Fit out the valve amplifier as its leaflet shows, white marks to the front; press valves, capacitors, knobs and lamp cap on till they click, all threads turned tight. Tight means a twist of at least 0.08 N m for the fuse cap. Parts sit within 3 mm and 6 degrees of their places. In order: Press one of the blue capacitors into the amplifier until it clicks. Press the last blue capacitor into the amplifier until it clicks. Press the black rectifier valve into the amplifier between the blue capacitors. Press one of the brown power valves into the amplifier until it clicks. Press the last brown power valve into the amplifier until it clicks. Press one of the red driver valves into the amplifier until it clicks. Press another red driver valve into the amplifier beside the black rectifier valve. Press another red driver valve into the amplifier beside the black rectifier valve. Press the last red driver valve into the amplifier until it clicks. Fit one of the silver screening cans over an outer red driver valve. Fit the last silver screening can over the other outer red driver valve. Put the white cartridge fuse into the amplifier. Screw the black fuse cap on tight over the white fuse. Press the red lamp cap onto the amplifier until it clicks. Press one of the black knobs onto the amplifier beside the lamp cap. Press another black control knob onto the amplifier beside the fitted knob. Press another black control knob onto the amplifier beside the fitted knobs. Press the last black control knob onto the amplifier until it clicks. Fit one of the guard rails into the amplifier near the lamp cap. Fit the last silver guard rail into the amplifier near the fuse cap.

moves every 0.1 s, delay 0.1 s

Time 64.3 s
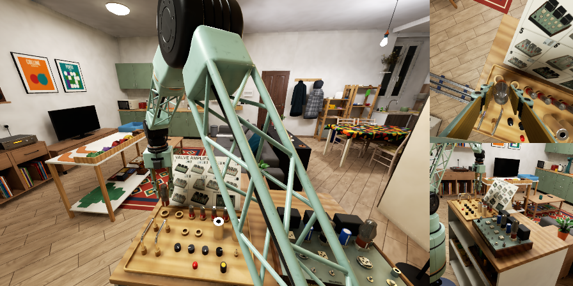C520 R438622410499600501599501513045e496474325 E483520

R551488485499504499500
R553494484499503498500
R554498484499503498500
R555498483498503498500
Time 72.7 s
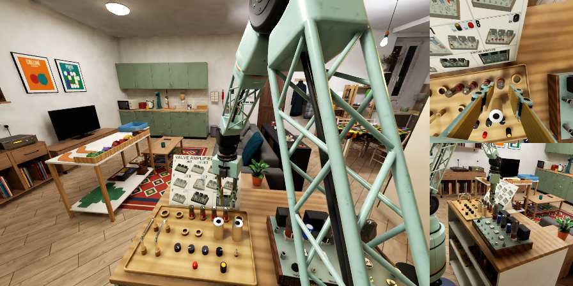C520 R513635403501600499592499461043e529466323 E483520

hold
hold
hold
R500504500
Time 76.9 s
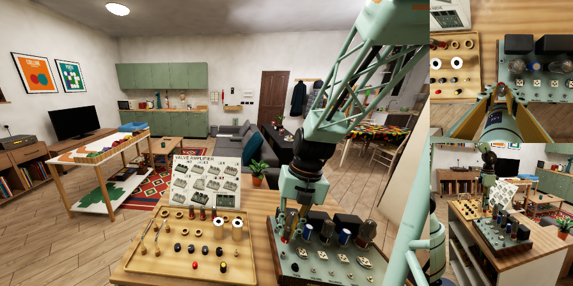C520 R567623350496600502596504472025e549450273 E483520

R550502483498497496500
R551502486498498496500
R553502489498498496500
R556502492498497496500
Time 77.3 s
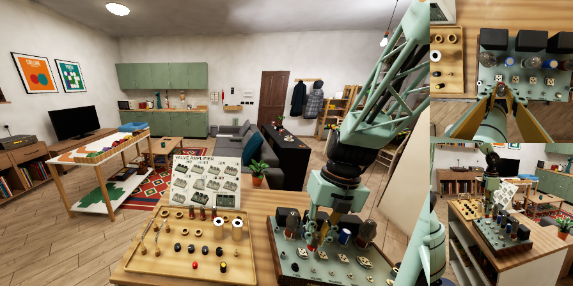C520 R591623343496600502597504477025e556450273 E483520

R558503493
R558502495498498496500
R558502497498497496500
R557502499498497496500
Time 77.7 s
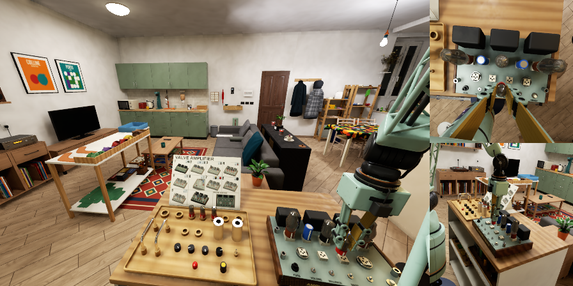C520 R612624341497600501598504480025e564452277 E483520

R552506499499498496500
R542513500
R527517500499499497500
R513515501
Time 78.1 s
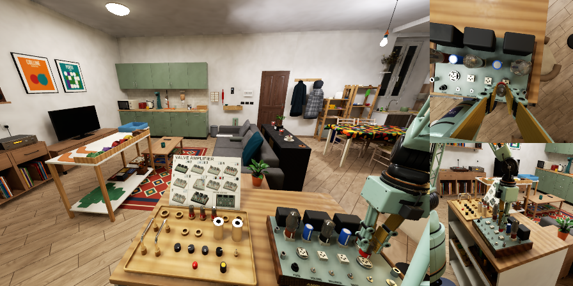C520 R632627340497600500598503483025e576455284 E483520

R504510500
hold
hold
hold
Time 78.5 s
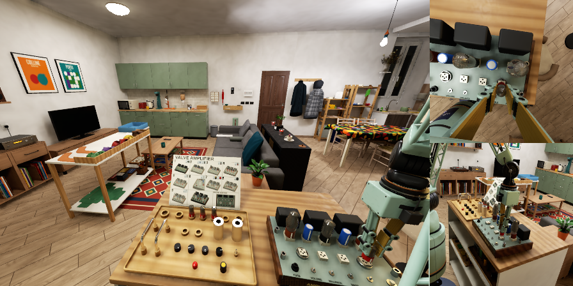C520 R634631340500600500599500483025e580456287 E483520

R500502500
R500504500
R500505501
R500505501
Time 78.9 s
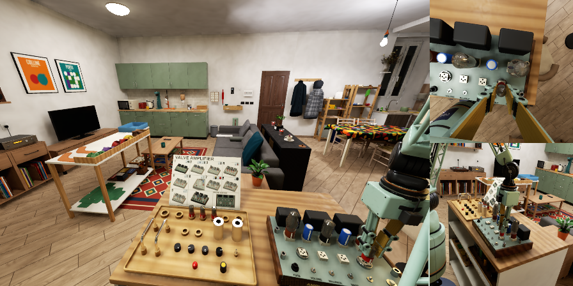C520 R634632341499600500599500483025e580457288 E483520

R500505500
R500504500
R500505500
R500506500
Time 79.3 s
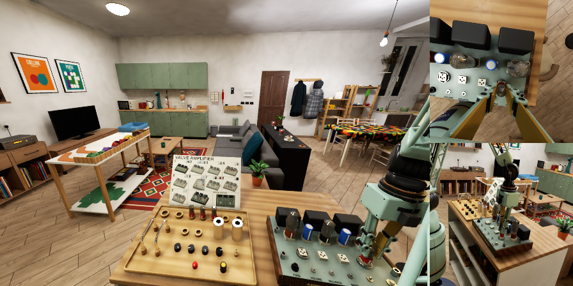C520 R634633341500600500599500483025e581457289 E483520

R500508500
R500508500
R500509500
R500511500
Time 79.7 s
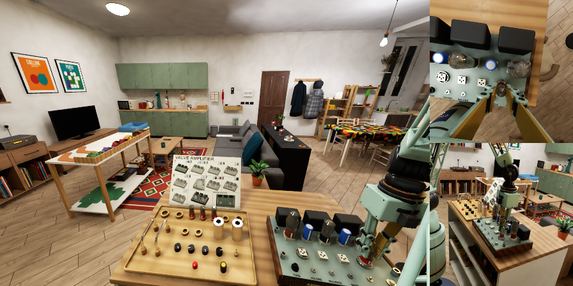C520 R634634341500600500599500483025e582457289 E483520

R500509500
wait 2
R500505500
R500502500500501500515
R500501500
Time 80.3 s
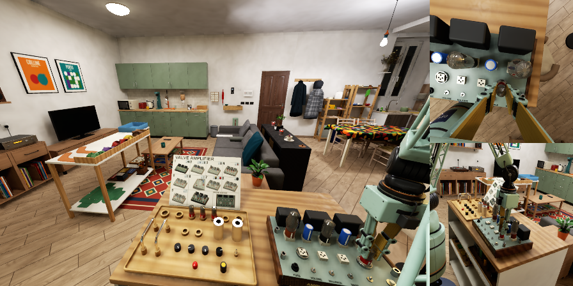C520 R634635341500600500599500483025e582458290 E483520

hold
hold
hold
hold
R500495500
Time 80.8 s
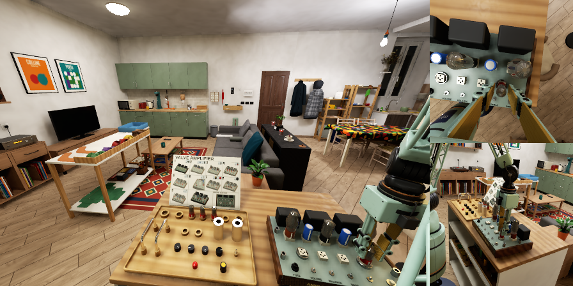C520 R634635341500600500598500482041e583458290 E483520

R500488500
R500476500
R498467500
R490458499500499500500
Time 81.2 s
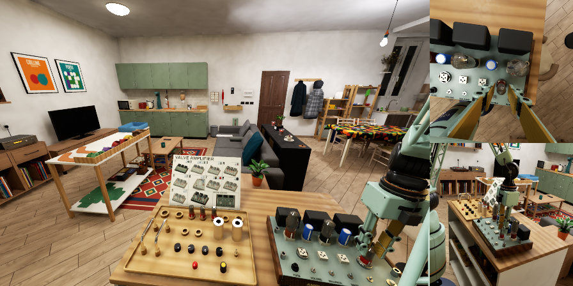C520 R634630341500600500598500482041e579456286 E483520

R480456500
R463468500500497500500
R451486500500496501503
R444500501499495501500
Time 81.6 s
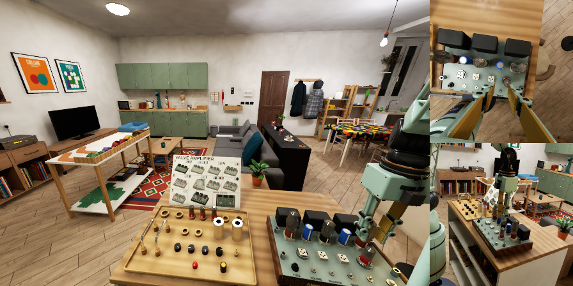C520 R626614341501600501599499484041e565451275 E483520

R443505501499495502500
R442508503500495503500
R442509504501496503500
R444508505501496503500
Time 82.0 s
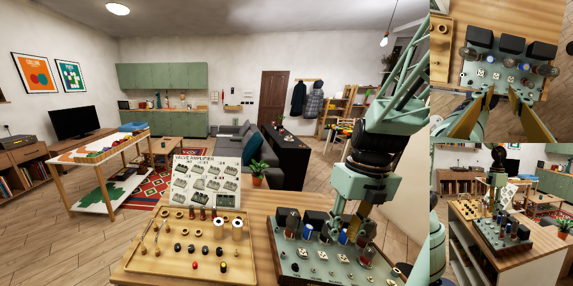C520 R599615342503600500600497492044e552450268 E483520

R447508507500495504500
R448508509500495504500
R448509511501496504500
R449508513501496504500
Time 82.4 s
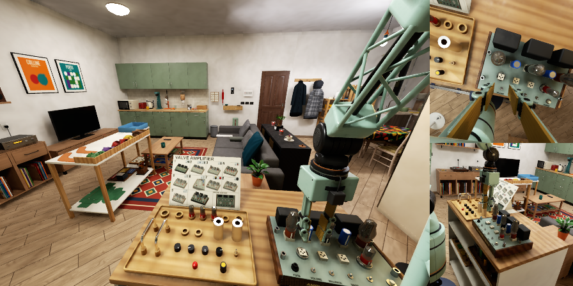C520 R577618346504600499600496498044e549449268 E483520

R451508516501496505500
R450508519500496505500
R451508521500495504500
R451509525501495504500
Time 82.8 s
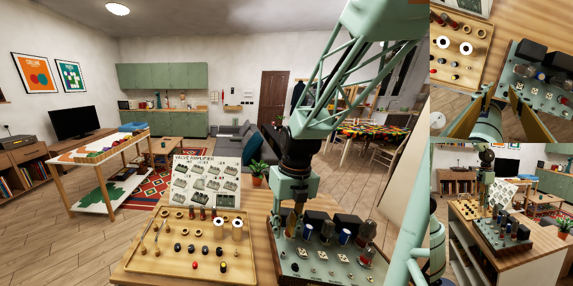C520 R558621352504600499600497503044e546450273 E483520

R451510528501495505500
R452509531501495505500
R453509534501495504500
R455509536501496504500
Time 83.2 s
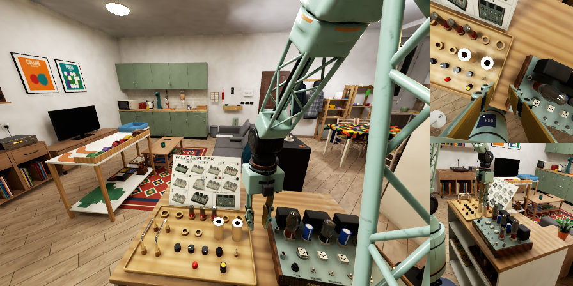C520 R538625364503600499599497510044e542452286 E483520

R457509539501496504500
R458509540501495503500
R459508541501495503500
R460509543501496503500
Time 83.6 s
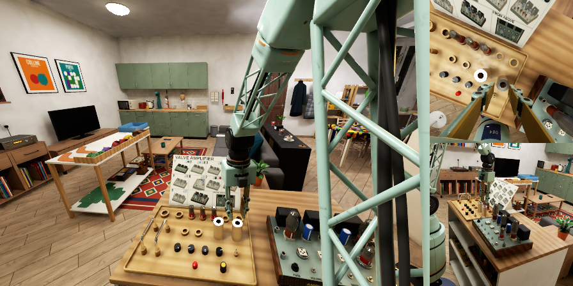C520 R520628380502600499599498517044e534457302 E483520

R462509543501496503500
R464509540502496502500
R470508536502496502500
R477509527502497502500
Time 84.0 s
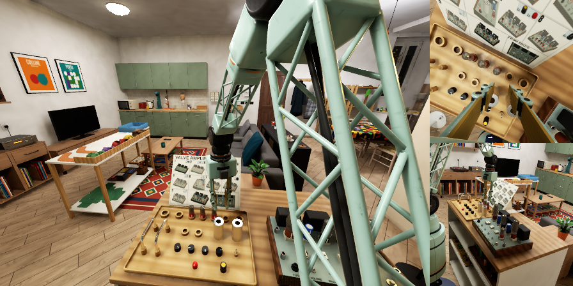C520 R503632399502600498597499523044e524465321 E483520

R488511515
R495510505
R500506501
hold
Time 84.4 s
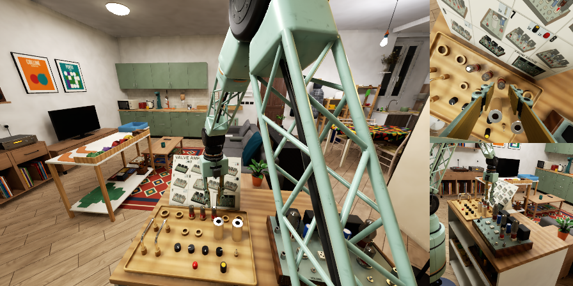C520 R498636405501600499597499525044e522468326 E483520

hold
hold
R500503500
R500508500
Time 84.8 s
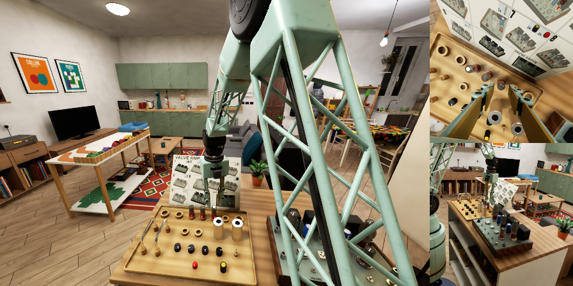C520 R498636405500600500597500525044e522468325 E483520

R499515500
R499520500
R500522500
R500521500
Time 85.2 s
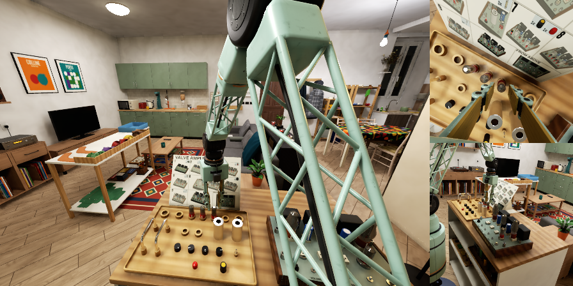C520 R498642405500600500597500525044e521470329 E483520

R500516500
R500510500
hold
R500501500
